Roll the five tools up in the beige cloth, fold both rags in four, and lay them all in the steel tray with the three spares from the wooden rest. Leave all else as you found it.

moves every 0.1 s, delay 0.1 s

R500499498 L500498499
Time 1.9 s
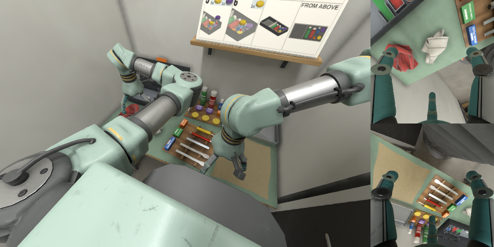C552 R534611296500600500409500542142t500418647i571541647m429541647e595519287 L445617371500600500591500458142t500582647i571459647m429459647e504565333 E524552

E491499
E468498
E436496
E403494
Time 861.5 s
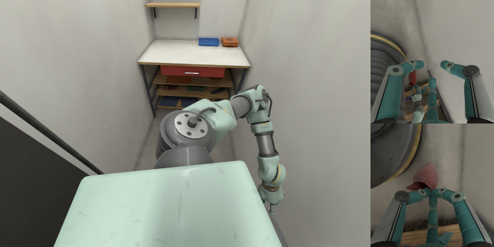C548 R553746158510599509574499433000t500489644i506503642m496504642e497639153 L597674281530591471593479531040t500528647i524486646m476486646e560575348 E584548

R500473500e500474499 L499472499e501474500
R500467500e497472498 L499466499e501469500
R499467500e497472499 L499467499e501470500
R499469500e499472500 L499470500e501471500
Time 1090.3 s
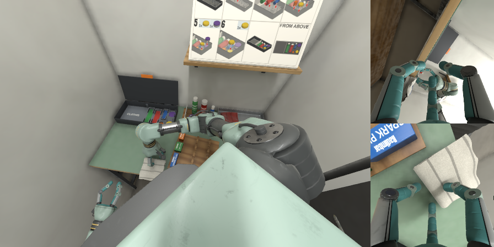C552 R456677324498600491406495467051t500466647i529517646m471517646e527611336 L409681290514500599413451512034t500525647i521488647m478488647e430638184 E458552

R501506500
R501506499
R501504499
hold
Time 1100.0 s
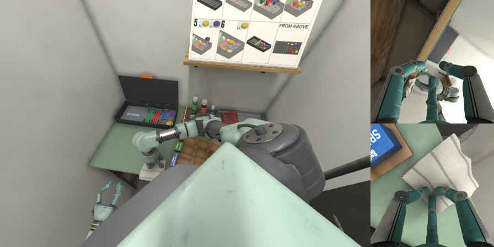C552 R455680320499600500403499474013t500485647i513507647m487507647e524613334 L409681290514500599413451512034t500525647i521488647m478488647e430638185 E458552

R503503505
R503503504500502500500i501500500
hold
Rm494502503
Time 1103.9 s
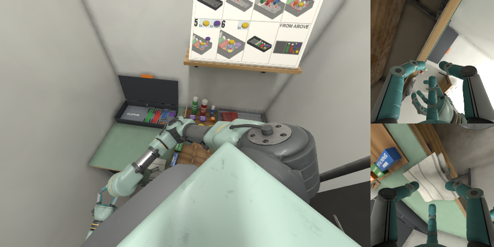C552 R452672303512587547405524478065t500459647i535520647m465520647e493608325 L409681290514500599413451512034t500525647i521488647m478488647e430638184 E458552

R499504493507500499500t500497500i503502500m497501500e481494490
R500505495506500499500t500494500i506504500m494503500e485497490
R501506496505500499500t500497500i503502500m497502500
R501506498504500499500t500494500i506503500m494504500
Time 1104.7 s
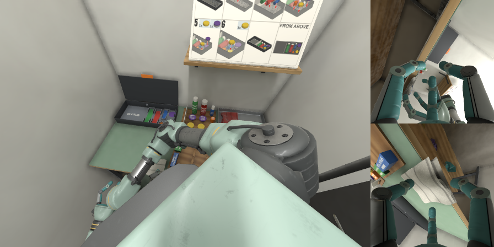C552 R451676302514582556406529481085t500449647i544525647m456525647e487608320 L409681290514500599413451512034t500525647i521488647m478488647e430638184 E458552

R502508501502500500500
R502509501502500500500t500495500i505503500m495503500
R502508501
R501506501
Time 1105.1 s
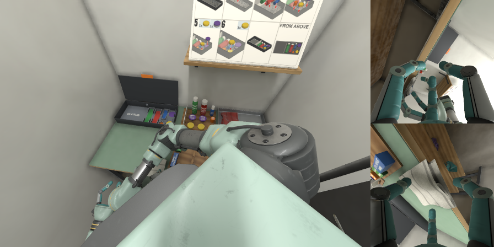C552 R452680302514580558406530482097t500443647i549528647m451528647e487610317 L409681290514500599413451512034t500525647i521488647m478488647e430638184 E458552

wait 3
R502499500
hold
hold
R503499506
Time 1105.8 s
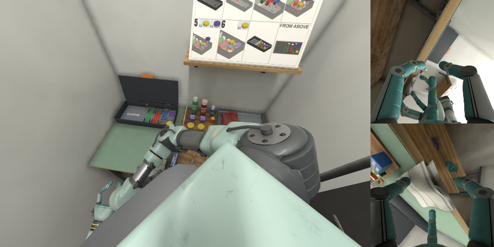C552 R452681302514580558406530482099t500442647i550529647m450529647e488611317 L409681290514500599413451512034t500525647i521488647m478488647e430638184 E458552

R505500512
R506500515
R506500515
R505499512
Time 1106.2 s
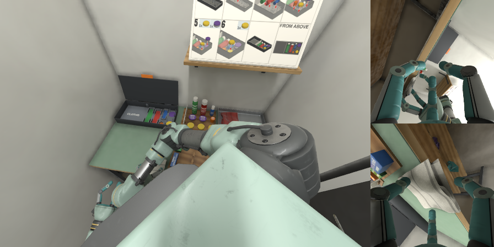C552 R453681306514580558406530482099t500442647i550529647m450529647e489611319 L409681290514500599413451512034t500525647i521488647m478488647e430638184 E458552

R504499509
R503497505
R502495502
R501492501
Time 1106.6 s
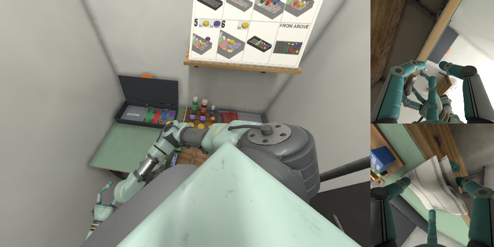C552 R454681309514580558406530482099t500442647i550529647m450529647e491610321 L409681290514500599413451512034t500525647i521488647m478488647e430638184 E458552

R501490500
R501488500
R501486500
R501486500
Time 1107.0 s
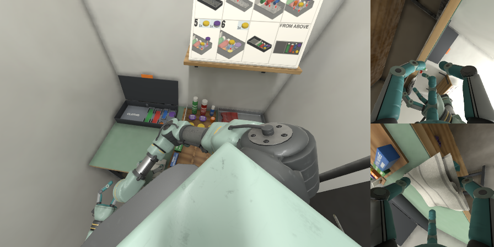C552 R454678309514580558406530482099t500442647i550529647m450529647e491609322 L409681290514500599413451512034t500525647i521488647m478488647e430638184 E458552

R502487500
R502488501e492486506
R502489501e491485507
R501490502e493487506
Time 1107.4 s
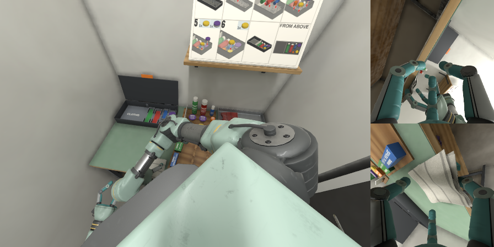C552 R454674309514580558406530482099t500442647i550529647m450529647e488604325 L409681290514500599413451512034t500525647i521488647m478488647e430638184 E458552

R502492503e497491506
R502494504
R502495505
R503496505
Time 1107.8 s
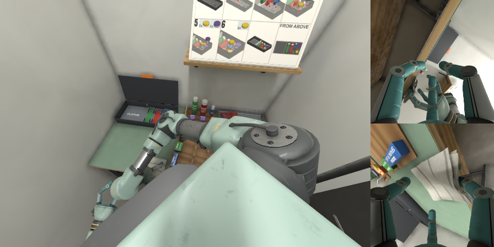C552 R454672310514580558406530482099t500442647i550529647m450529647e487601327 L409681290514500599413451512034t500525647i521488647m478488647e430638184 E458552

R503496505
R503497506
R502497507
hold
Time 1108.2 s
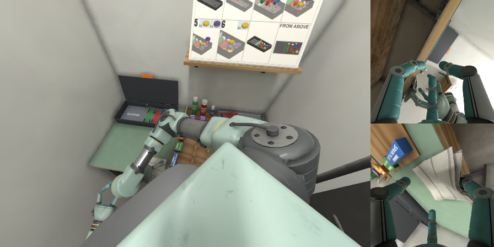C552 R454671312514580558406530482099t500442647i550529647m450529647e488601328 L409681290514500599413451512034t500525647i521488647m478488647e430638184 E458552

hold
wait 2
R501499499t500502500i498499500m502499500
R501500498t500507500i494497500m506496500
R501501497t500504500i498499500m503498500
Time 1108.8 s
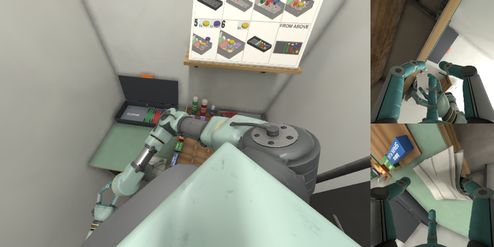C552 R454671313514580558406530482098t500443647i550529647m451529647e489600329 L409681290514500599413451512034t500525647i521488647m478488647e430638184 E458552

R501501497t500503500i496498500m504498500
R501501497i497498500m503499500
R501501497i496498500m504498500
R501501497t500502500i496498500m504498500
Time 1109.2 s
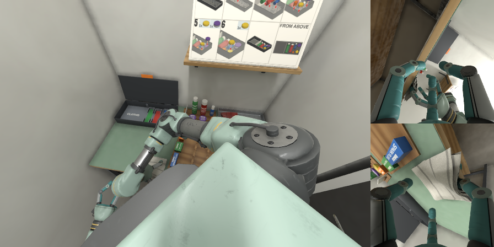C552 R454672312514580558406530482087t500447647i545526647m456526647e488601328 L409681290514500599413451512034t500525647i521488647m478488647e430638184 E458552

R501501496t500504500i496498500m504497500
R500501496t500504500i496497500m504497500
R500501496t500505500i496497500m504497500
R500501497t500505500i496497500m504498500
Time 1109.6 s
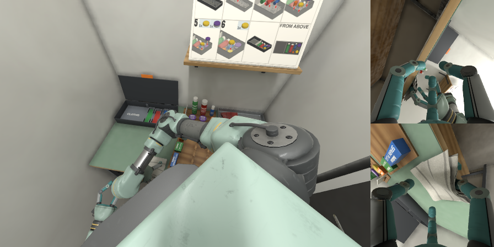C552 R454673311514580558406530482079t500451647i541524647m460523647e488602327 L409681290514500599413451512034t500525647i521488647m478488647e430638184 E458552

R501501497t500505500i496498500m504498500
R501501497t500505500i495498500m504498500
R501501497t500505500i495498500m504497500
R501501497t500505500i495497500m504498500
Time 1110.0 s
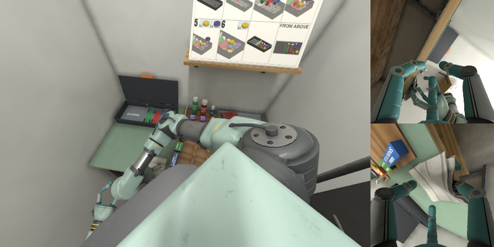C552 R454674310514580558406530482068t500457647i537521647m464521647e488602326 L409681290514500599413451512034t500525647i521488647m478488647e430638184 E458552

R501501497499500500500t500505499i494496499m506496499
R500501497t500514496i482489494m518490494
R500501497t500505500i495497500m505498500
R500501497t500503501m501500501
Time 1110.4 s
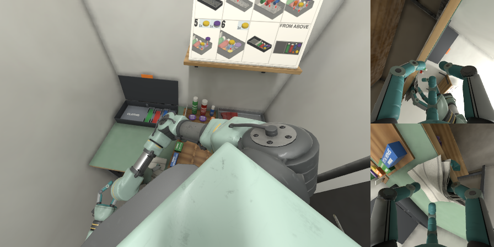C552 R453674309515580558406530482041t500469645i524514644m477514644e487603325 L409681290514500599413451512034t500525647i521488647m478488647e430638184 E458552

R501501497t500502501i498499501m502499501
R501501497t500502501i500500501m499500501
R501501497t500505499i493496498m507496498
R501501497t500514495i483490492m516490493
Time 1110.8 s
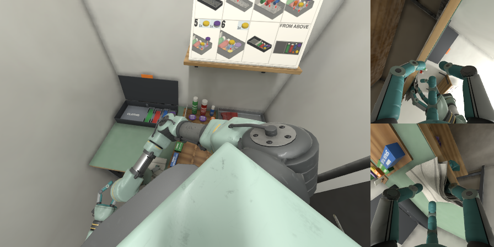C552 R453675308515580558406530482041t500470646i524514646m476514646e487604324 L409681290514500599413451512034t500525647i521488647m478488647e430638184 E458552

R501501497t500505500i497498500m503498501
R500501497t500501500i500500501m499500501
R500501497t500506499i493496498m506496498
R500501497t500519492i477487487m522487487
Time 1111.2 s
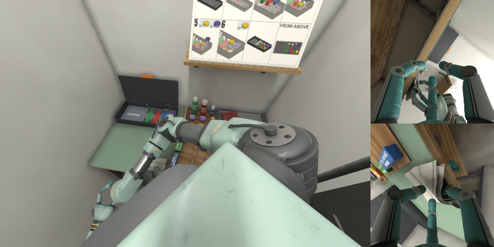C552 R453676308515580558406530482029t500476645i519511645m481511645e487604324 L409681290514500599413451512034t500525647i521488647m478488647e430638184 E458552

R501501496t500522489i474485483m526485483
R501501496t500496504i507504505m494504505
R501501497t500500501i498500501m503500501
R501501497t500510496i486493493m515494493
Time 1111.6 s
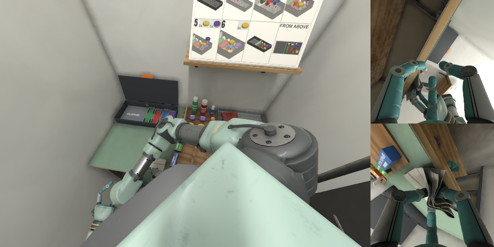C552 R453677306515580558406530482010t500485644i510505642m489505642e487605323 L409681290514500599413451512034t500525647i521488647m478488647e430638184 E458552

R501501497t500522487i474485480m526486480
R500501497i475486481m525487481
R500501497499500501500
Rt500517490
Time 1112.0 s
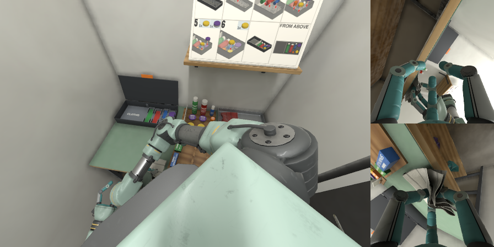C552 R452678305514581558406530482004t500489642i508505642m490504642e486606322 L409681290514500599413451512034t500525647i521488647m478488647e430638184 E458552

R501501497
R501501497m525487481
R501501497
hold
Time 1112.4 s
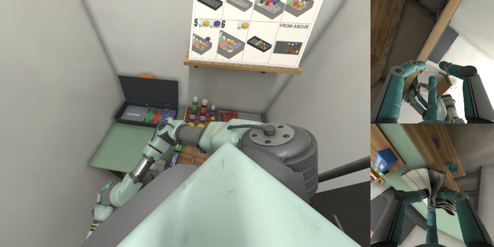C552 R452678305514581557406529481004t500489642i508505642m490504643e486606321 L409681290514500599413451512034t500525647i521488647m478488647e430638184 E458552

Rt500518490
hold
hold
Ri475486480m526487480
hold
Rt500518489i475485480
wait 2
R501495500
R501491500499500500500
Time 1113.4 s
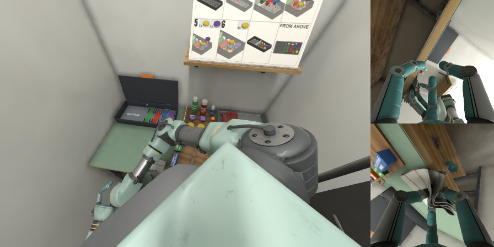C552 R452678304514581557406529481004t500489643i508505643m490504643e486606321 L409681290514500599413451512034t500525647i521488647m478488647e430638184 E458552

R501487501498500500500
R501485503498500501500
R501484504498500501500e503492510
R502484504498500501500
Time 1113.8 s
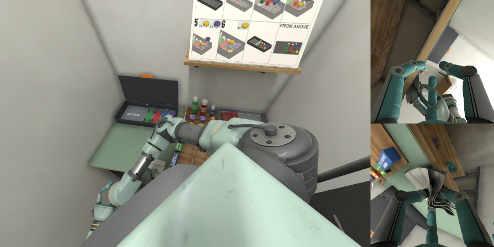C552 R452674305513582555406528481004t500489643i508505643m490504643e486603324 L409681290514500599413452512034t500525647i521488647m478488647e430638184 E458552

R502484504
R502484504498500501500
R502483505497500501500
R503482506496501501500
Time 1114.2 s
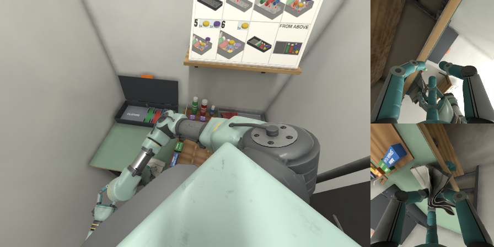C552 R452670306513583554406527480004t500489643i508505643m490504643e486601326 L409681290514500599413452512034t500525647i521488647m478488647e430638184 E458552

R503481509495501501500
R504481510495501501500
R504480512495501502500
R504480513496501502500
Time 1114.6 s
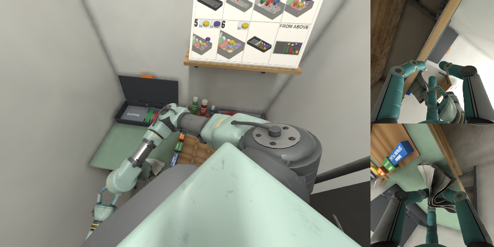C552 R453664309512586549405525479004t500489643i508505643m490504643e489597331 L409681290514500599413452512034t500525647i521488647m478488647e430638185 E458552

R505480514496502502500
R505480514496502501500e515490517
R505480514495501501500
R505479514495501502500
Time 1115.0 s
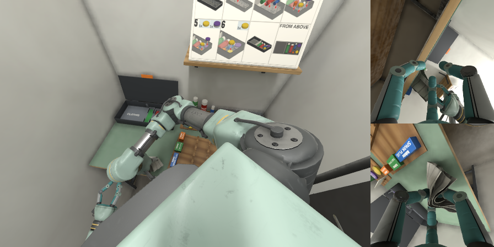C552 R454658313511589544405522480004t500489643i508505643m490504643e493592337 L409681290514500599413451512034t500525647i521488647m478488647e430638184 E458552

R505479514496502502500
R506480513496503502500
R506480513496503502500
R507480513496503502500
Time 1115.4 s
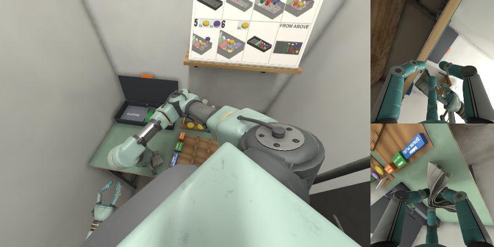C552 R456652317510591540404519481004t500489643i508505643m490504643e498588342 L409681290514500599413451512034t500525647i521488647m478488647e430638184 E458552

R507480513496503503500
R508480514496503502500
R508480514496504503500
R510480514496504502500
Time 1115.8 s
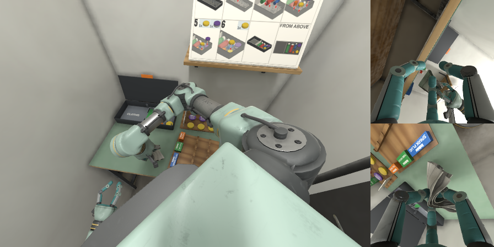C552 R458645322509593534402515484004t500489643i508505643m490504643e505582348 L409681290514500599413451512034t500525647i521488647m478488647e430638184 E458552

R510481514497504502500
R510481513497503502500e520492510
R507486509e515496507
hold
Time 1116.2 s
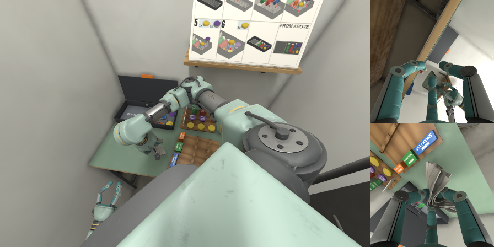C552 R461640326508595531402512487004t500489643i508505643m490504643e510579351 L409681290514500599413451512034t500525647i521488647m478488647e430638184 E458552

hold
hold
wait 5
R500499498
R496498496499501501500
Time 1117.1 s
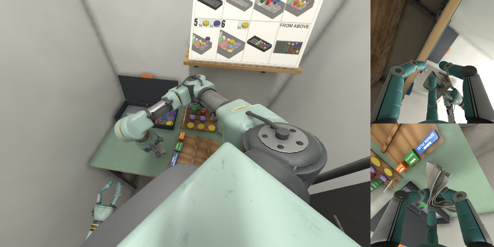C552 R461639327507595531402512487004t500489643i508505643m490504643e512578352 L409681290514500599413451512034t500525647i521488647m478488647e430638184 E458552

R491496493499501502500e494506496
R484494491499501504500e490509493
R479491488499501505500e487512491
R475488489499503506500e486513490
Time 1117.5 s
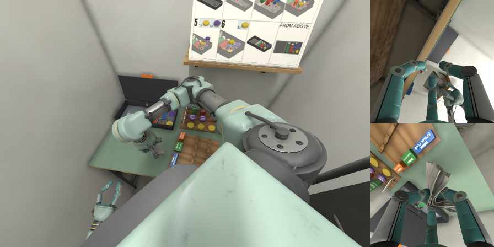C552 R458638326506595530401510488004t500489643i508505643m490504643e510579351 L409681290514500599413451512034t500525647i521488647m478488647e430638184 E458552

R474486491499505507500e486514489
R475483496499507508500e490515490
R477482502499508509500e494516491
R482480511499511510500e501517493
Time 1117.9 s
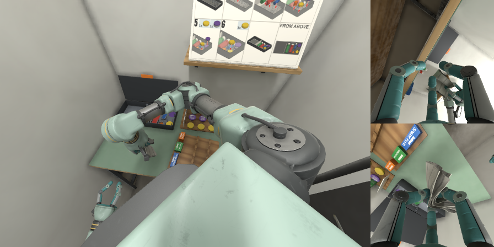C552 R449634323500596528400501494004t500489643i508505643m490504643e505585347 L409681290514500599413451512034t500525647i521488647m478488647e430638184 E458552

R488480520499514510500e508520494
R497482530499517511500e517521496
R507485540500519511500e526524497
R519489547501522511500e536527498
